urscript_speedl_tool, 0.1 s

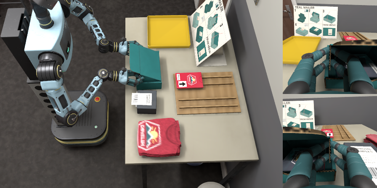R -28 1416 887, 97 22 2, 2 2 -100, 0, tips 18 -7 130, 19 6 130, -19 6 130, -19 -7 130. L -35 1413 1096, 97 22 4, 4 -2 -100, 0, tips 19 7 130, 19 -6 131, -19 -7 130, -19 6 131. Base. Camera 2328, -2 87 48, 100 2 0

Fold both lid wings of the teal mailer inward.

speedl(in_tool([0.000, 0.000, 0.000, 0.00, 0.00, 0.00]), a=5) # right
rq_move(255) # right
set_thumb([0.000, -0.046, 0.015]) # right
set_index([0.000, 0.066, 0.025]) # right
set_middle([0.000, 0.066, 0.025]) # right
set_ring([0.000, -0.061, 0.021]) # right
speedl(in_tool([0.000, 0.000, 0.000, 0.00, 0.00, 0.00]), a=5) # left
rq_move(255) # left
set_thumb([0.000, 0.046, 0.015]) # left
set_index([0.000, -0.071, 0.030]) # left
set_middle([0.000, -0.071, 0.030]) # left
set_ring([0.000, 0.066, 0.026]) # left
set_base([0.000, 0.000, 0.00])
